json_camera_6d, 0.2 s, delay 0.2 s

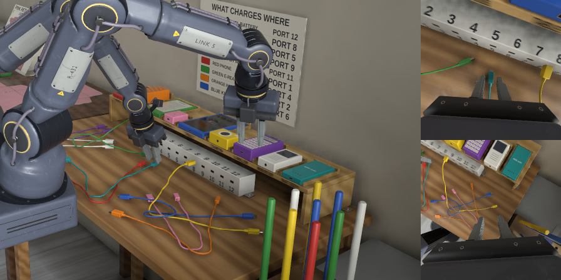R 90 -4 1249, 4 76 65, 97 14 -22, 31. L -173 53 1719, 17 77 62, 82 24 -52, 25. Base. Camera 696, 5 -93 -35
{"right": {"position": [0.090, -0.004, 1.249], "rotation": [0.259, -0.632, 0.730, 0.965, 0.141, -0.221], "gripper": 0.031}, "left": {"position": [-0.173, 0.053, 1.719], "rotation": [0.552, -0.592, 0.587, 0.817, 0.244, -0.522], "gripper": 0.025}, "base": [0.000, 0.000, 0.000]}

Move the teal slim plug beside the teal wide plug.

{"right": {"position": [0.089, -0.004, 1.248], "rotation": [0.259, -0.632, 0.730, 0.965, 0.141, -0.221], "gripper": 0.031}, "left": {"position": [-0.171, 0.063, 1.727], "rotation": [0.551, -0.593, 0.586, 0.817, 0.242, -0.523], "gripper": 0.000}, "base": [0.000, 0.000, 0.000]}
